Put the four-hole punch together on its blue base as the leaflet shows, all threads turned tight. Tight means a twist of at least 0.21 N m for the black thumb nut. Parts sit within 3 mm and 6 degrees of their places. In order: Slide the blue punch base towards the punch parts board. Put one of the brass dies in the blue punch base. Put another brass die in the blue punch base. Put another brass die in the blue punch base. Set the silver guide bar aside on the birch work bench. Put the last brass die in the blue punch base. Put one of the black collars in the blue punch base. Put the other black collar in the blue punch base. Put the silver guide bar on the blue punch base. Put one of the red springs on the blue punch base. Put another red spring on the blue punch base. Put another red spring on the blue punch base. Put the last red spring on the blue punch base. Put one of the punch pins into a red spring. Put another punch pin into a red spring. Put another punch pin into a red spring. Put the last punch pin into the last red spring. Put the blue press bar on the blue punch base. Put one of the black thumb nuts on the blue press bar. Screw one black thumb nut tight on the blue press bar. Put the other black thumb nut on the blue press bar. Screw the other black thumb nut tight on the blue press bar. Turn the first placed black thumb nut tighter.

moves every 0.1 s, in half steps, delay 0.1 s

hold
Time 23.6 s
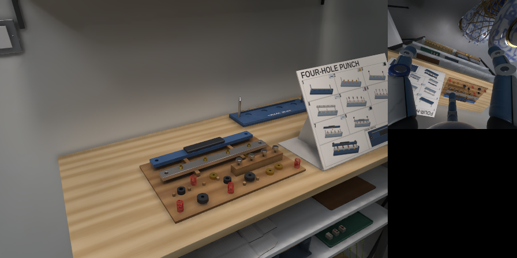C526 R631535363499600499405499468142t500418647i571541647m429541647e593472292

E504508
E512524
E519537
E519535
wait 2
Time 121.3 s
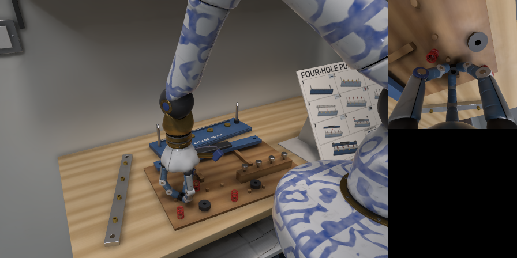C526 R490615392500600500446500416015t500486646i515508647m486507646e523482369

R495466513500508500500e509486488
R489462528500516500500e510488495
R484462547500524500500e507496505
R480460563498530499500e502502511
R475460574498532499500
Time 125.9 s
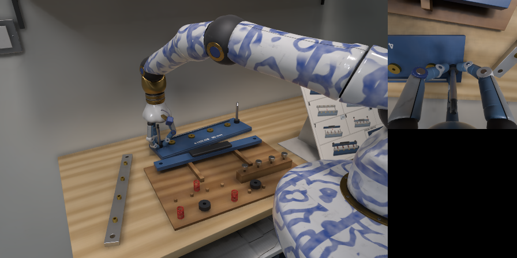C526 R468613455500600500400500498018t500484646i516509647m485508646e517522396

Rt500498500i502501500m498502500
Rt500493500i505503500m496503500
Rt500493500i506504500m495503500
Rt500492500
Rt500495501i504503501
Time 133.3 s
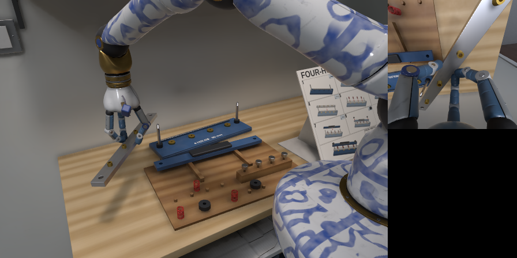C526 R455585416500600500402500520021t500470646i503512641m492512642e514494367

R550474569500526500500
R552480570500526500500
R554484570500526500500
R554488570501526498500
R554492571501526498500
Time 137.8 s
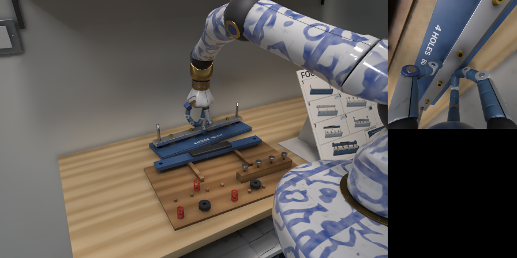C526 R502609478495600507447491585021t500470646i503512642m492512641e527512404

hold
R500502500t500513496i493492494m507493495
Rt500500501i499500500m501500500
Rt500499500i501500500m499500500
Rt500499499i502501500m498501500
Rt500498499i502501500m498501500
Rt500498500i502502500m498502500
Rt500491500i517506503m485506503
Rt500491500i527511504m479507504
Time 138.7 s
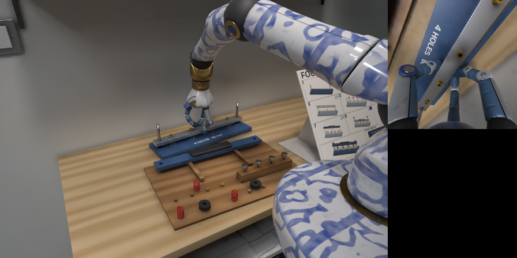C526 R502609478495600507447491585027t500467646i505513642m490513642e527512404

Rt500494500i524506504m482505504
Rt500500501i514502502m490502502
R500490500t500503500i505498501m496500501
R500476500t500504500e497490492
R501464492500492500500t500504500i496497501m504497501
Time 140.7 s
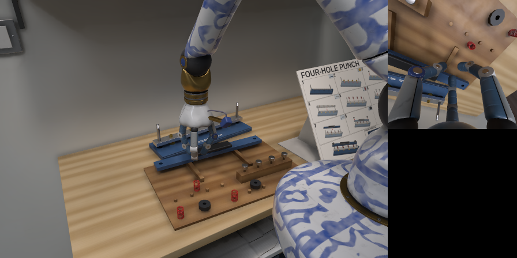C526 R499599412498600500410498456025t500479646i518511646m482510647e534474372

R497520447499466497500
R497526469498478499500
R499524487500490500500
R500510496500496500500
R500502500e495502496
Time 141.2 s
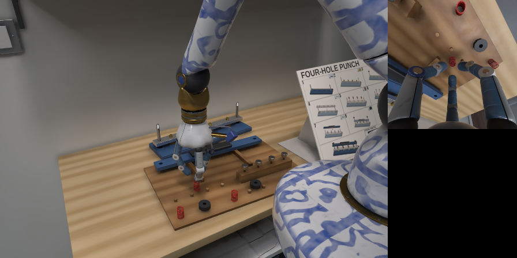C526 R499604400500600500426500433026t500479647i518511646m482510647e532474369

hold
hold
hold
R500510500
R501524498
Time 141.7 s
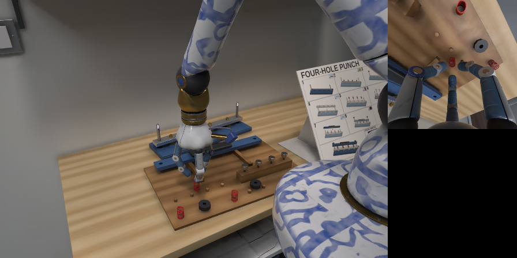C526 R498605400500600500426500432026t500479647i518511646m482510647e532475369

R500530500
R500528500
R500522500
R500516500
R502508501
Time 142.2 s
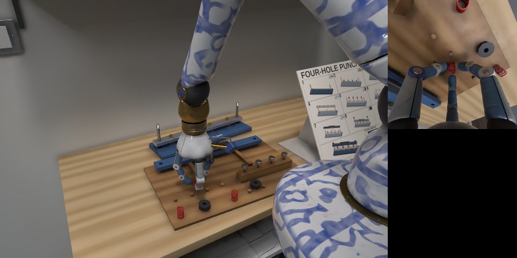C526 R498612400500600500426500432026t500479647i518511646m482510647e528479372

hold
R501500498
Rt500503500i498499500m503499500
R500500500t500505500i497498500m505497500
Rt500505500
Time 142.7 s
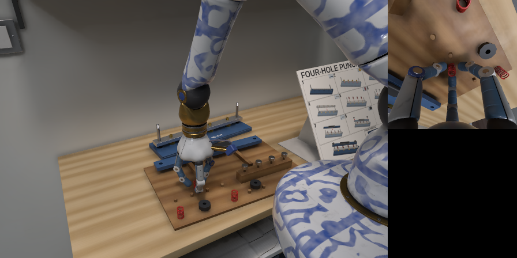C526 R499613400500600500426500432025t500479647i518511646m482510647e528480372

Rt500505500i496498500m505497500
Rt500505500i496498500m505497500
Rt500505500i496498500m505497500
Rt500501500i499499500m502499499
Rt500505497i494496496m507496495
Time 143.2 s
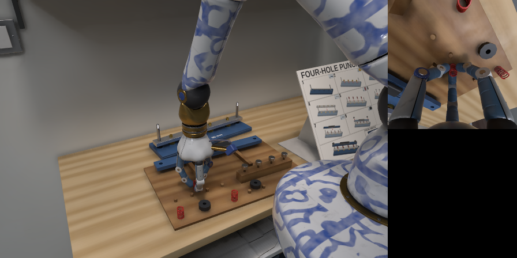C526 R499613400500600500426500432014t500486647i514508647m488507648e528480372

Rt500509495i489493493m512493492
Rt500511494i487492492m514492491
Ri487493493m513492492
hold
Rt500507497i491496496m508494496
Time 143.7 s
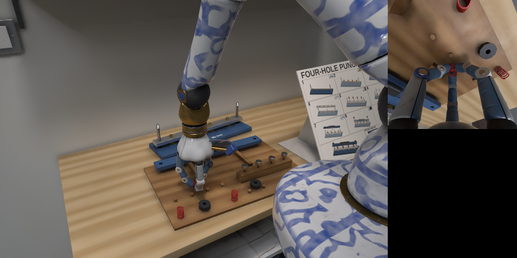C526 R499613400500600500426500432011t500487646i513507646m489507646e528480372

hold
hold
R500486500i492495496m509494495
R501474503
R506470517500506500500
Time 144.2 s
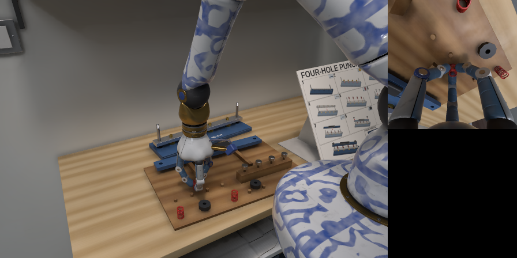C526 R498612400500600500426500432012t500487647i513508646m489506647e528479372

R513472539500510500500
R520474559500514500500
R525478572500516500500
R529480584500518500500
R533482592501520498500
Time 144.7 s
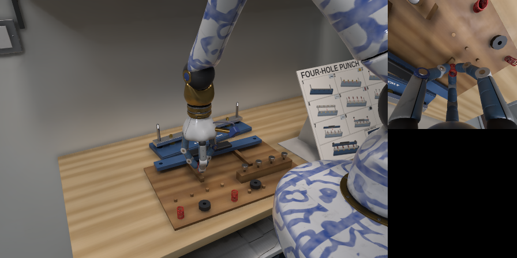C526 R502604411500600500420500440012t500487647i513508646m489506647e534476375

R534482595501522498500e508514535
R532484594500522500500e507518537
R532484594500522500500e510520540
R535486597500520500500e511524543
R533488597502520501500
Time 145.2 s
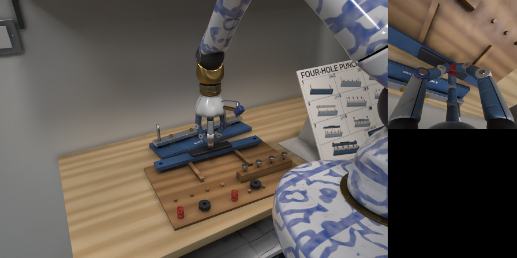C526 R511600437500600499410500457012t500487647i513508646m489506647e537480386

R532488594502522501500
R532490594502522501500
R533490597502520501500
R535492597502520501500
R534494595502522501500t500509495i490495494m511493493
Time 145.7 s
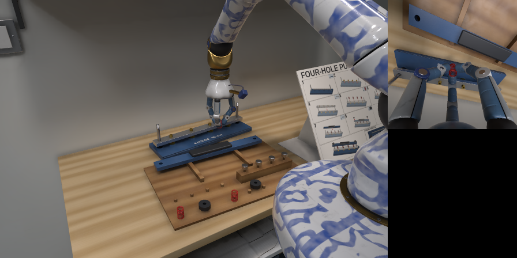C526 R519597463500600500403500476012t500487647i513508646m489506647e540489399

R532496590502520501500t500510495i488494494m513493493
R528498582500518500500t500511494m513492492
R525502572502516501500t500510495
R520508559502514501500
R513516537502508501500i488493493
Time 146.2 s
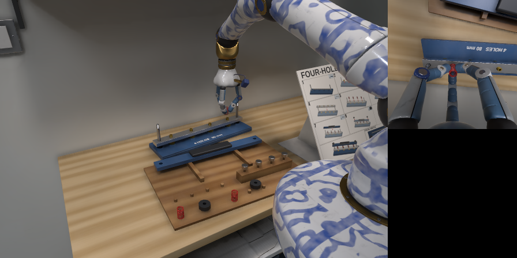C526 R527596487501600499400500494011t500487646i513508646m489507646e545505413

R505522519502504501500
R502514507
hold
hold
hold
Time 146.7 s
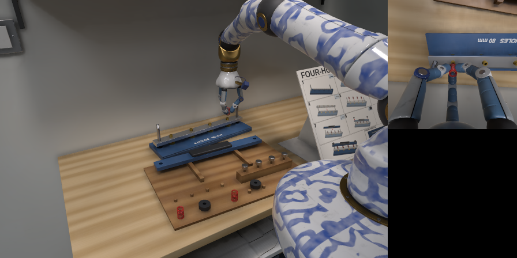C526 R529599492500600500400500498011t500487646i513508646m489506646e547512417

R500508500
R499516502
R499518502
R500514500
R500512500
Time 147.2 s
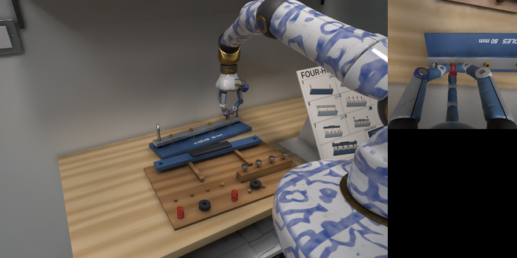C526 R529602492500600500400500498011t500487646i513508646m489506646e547514417

R500512500
R500508500t500508496i490495495m511493494
Rt500507496i492496496m509494495
hold
hold
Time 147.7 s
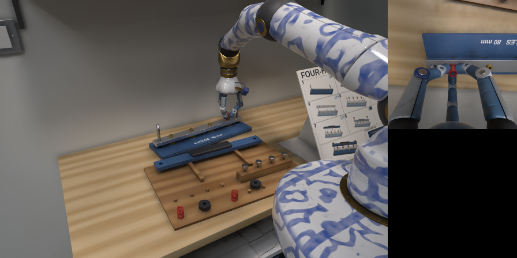C526 R529605492500600500400500498011t500487646i513508646m489506646e547515418

R500500500t500505497i494497497m507496496
Rt500502499i498499499m502499499
Rt500499500i501500500m499500500
Rt500499500i501501500m499500500
Rt500498500i501501500m499501500
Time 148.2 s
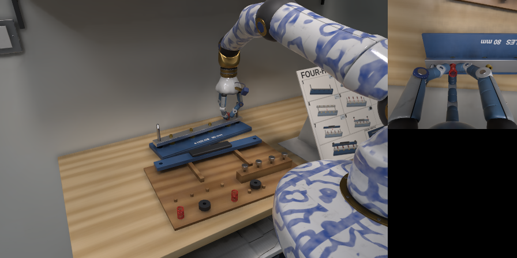C526 R529605492500600500400500498013t500486646i514508646m488507647e547515418

Rt500498500i502501500m498501500
Rt500495500i504502500m495503500
hold
Rm496502500
hold
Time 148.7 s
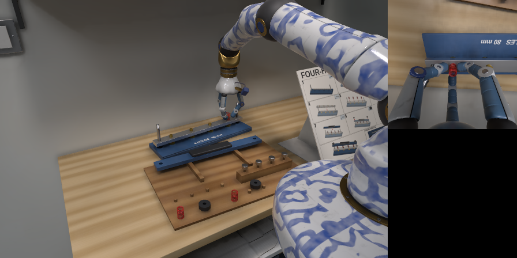C526 R529605492500600500400500498023t500481646i517510646m484509647e547515418

R500498500t500499501
R500484500i500500501
R501470498
R503456493500498500500
R508446486500496500500
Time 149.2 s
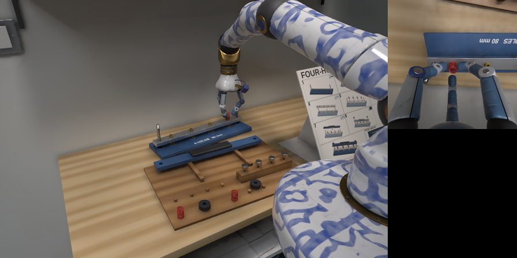C526 R529601492500600500400500498026t500479647i518511647m482510647e547513417

R519446467500494500500e497432469
R533450444500492500500e500412455
R542464424498490499500e508408447
R550478416498490499500
R551490413498490499500
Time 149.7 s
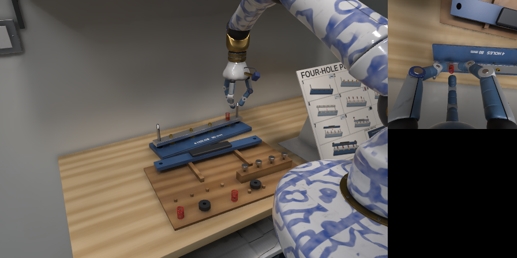C526 R536589481500600501400500491026t500479647i518511647m482510647e548493407

R553498409499488497500
R553504409499488497500
R550508410498490499500
R552512411496490499500
R552514411497488497500e522464461
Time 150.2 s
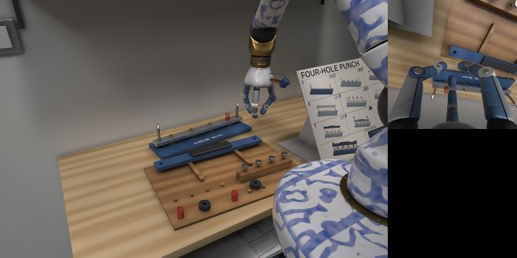C526 R549589456499600501402499481026t500479647i518511647m482510647e555475393

R552518411499488497500e523468462
R550520410498490499500e528472466
R552522411498490499500e528476472
R551524415498488499500
R547526419498490499500
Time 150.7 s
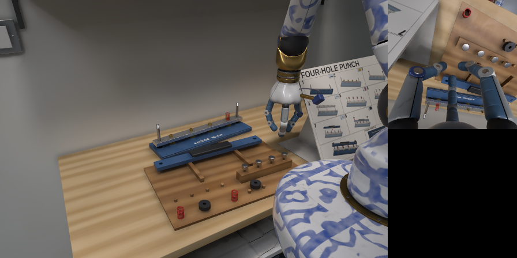C526 R562593435499600501404500472026t500479647i518511647m482510647e563466383

R544526425498492499500
R538526435498492499500
R529526449498492499500
R517528468
R508528484
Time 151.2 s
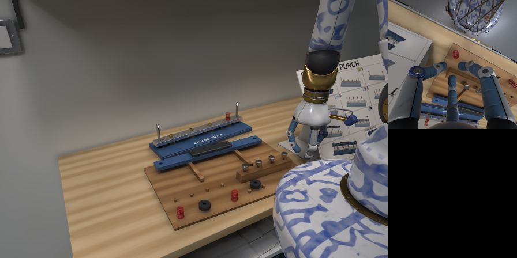C526 R574600415499600500407500464026t500479647i518511647m482510647e571464382

R504518495
R501506498500498500500
hold
hold
R499510497
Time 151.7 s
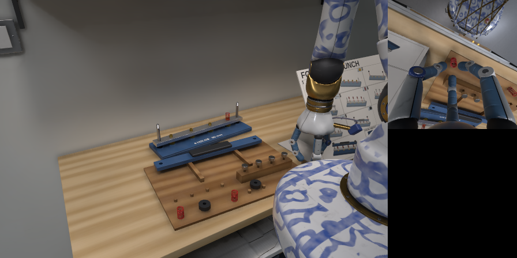C526 R575605411500600500408500462026t500479647i518511647m482510647e572465385

R496522494
R495528496
R498528499
R500522500
R500516500
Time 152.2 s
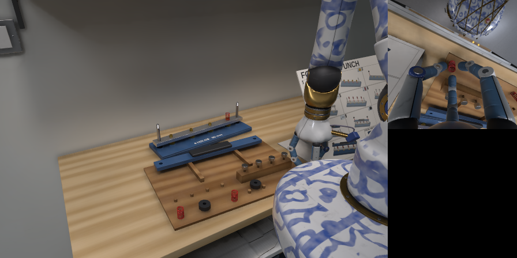C526 R575610411500600500408500462026t500479647i518511647m482510647e573469391

R500510500
hold
hold
Rt500504500i497498500m503498500
Rt500506500i495497500m505497500
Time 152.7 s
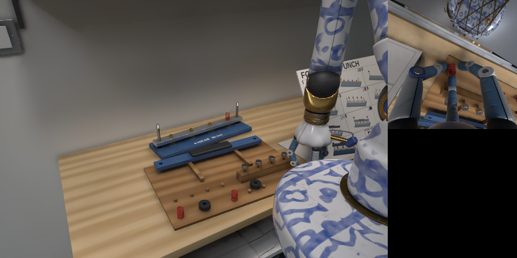C526 R575613411500600500408500462026t500479647i518511647m482510647e574471394

Rt500506500
Rt500506500i495497500m505497500
Rt500506500i495497500m505497500
Rt500502499i498499499m501499499
Rt500505497i493496496m506497496
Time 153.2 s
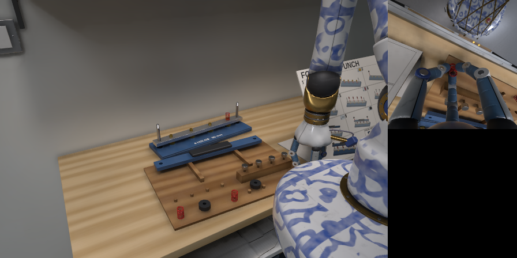C526 R575613411500600500408500462013t500486648i513508648m487507648e574471394

Rt500509495i488493493m511494493
Rt500512493i486491491m515492491
Rt500511494m514492492
hold
hold
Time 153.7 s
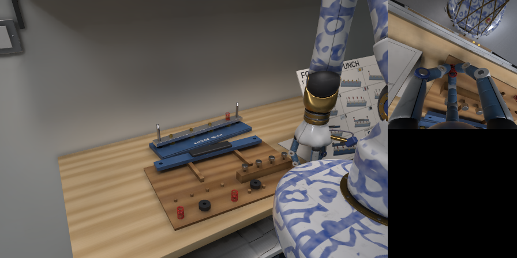C526 R575613411500600500408500462011t500487646i512507646m488507646e574471394

R500486500
R499472502
R496458505500504500500
R489450513500506500500
R473446530500506500500
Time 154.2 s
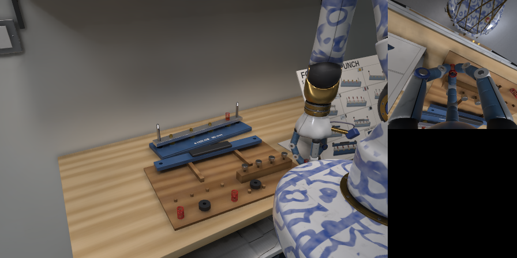C526 R574606412499600500407500463011t500487646i512507646m488507646e572467388

R458450548498508499500e457488462
R444458560498510499500
R436466571500510500500
R433476577500510500500
R431482578500510500500
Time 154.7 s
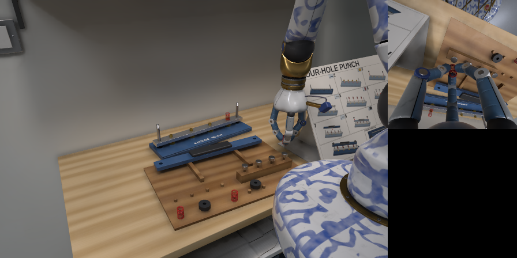C526 R562595425500600500405500470011t500487646i511507646m488506646e563464380

R431488578502510501500
R432492576502512501500
R431494578501512503500
R431498578501510503500e456544536
R432500576502510501500
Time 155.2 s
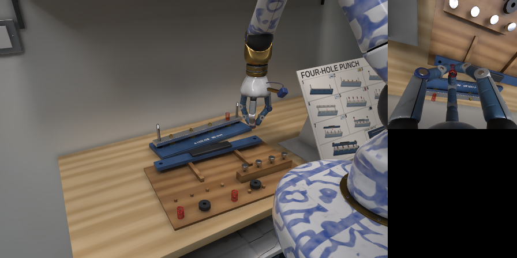C526 R543592446500600499402500481011t500487646i511507646m488506646e552473388

R432502576502510501500i488491493m514494493
R431506578501510503500
R433510579501510503500
R437512574502510501500
R441514567502510501500
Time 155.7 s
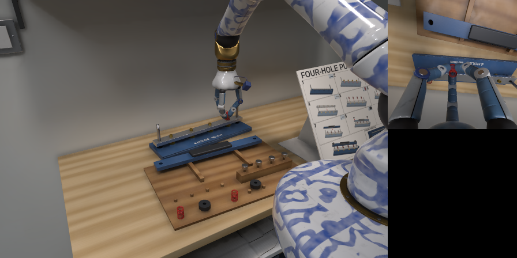C526 R523593469501600499400501491011t500487646i512507646m488507646e541489400

R450516558501508503500
R460520547503506503500
R475524531504504501500
R489526517502504501500
R497516507
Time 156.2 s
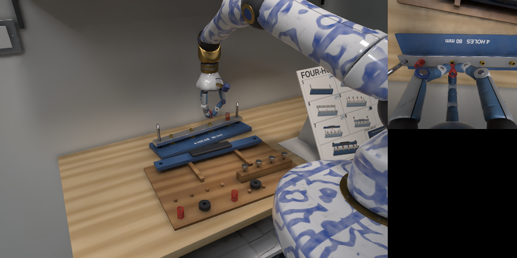C526 R512598481501600500400501497011t500487646i512507646m488507646e537507409

R499504502501500503500
R501500498
hold
R500502500
R502508501
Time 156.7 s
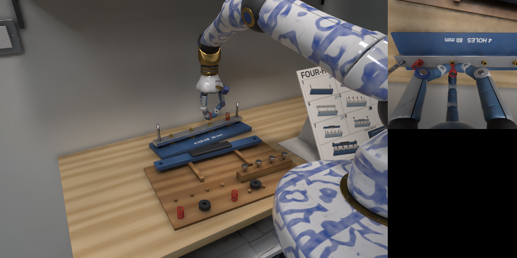C526 R512599482500600500400500498011t500487646i512507646m488507646e537509410

R503516499
R501518498
R501516498
R500514500
R500512500
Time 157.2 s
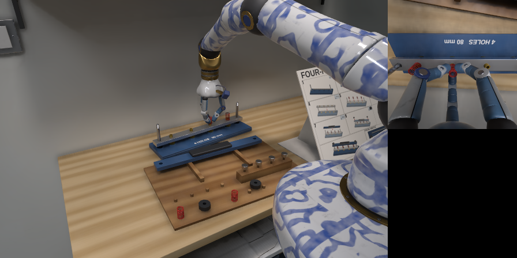C526 R512604481500600500400500498011t500487646i512507646m488507646e537510410

R500506500i487492492m513492493
hold
hold
Rt500505498i493496497m507496497
Rt500501500i501500500m501500500
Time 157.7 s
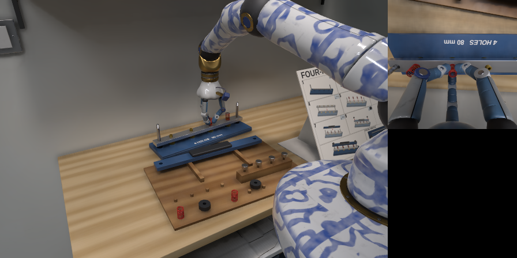C526 R512605482500600500400500498011t500487646i512507646m488506646e537511411

Rt500499500m500501500
Rt500499500i502500500m499501500
Rt500498499i502501499m498501499
Rt500498499m498502499
Rt500494500i504503500m495503500
